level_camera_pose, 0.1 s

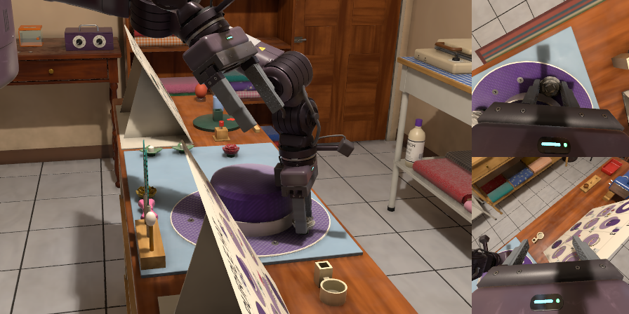R 39 232 780, 58 77 -28, -43 0 -90, 89. L 139 510 995, 13 99 -4, -30 0 -95, 41. Base. Camera 546, 1 36 93, 100 -2 0
R510558445558577472457500410089 L535627499513599496470500405041 B500500500

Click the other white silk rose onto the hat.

L535629499513599496470500405030
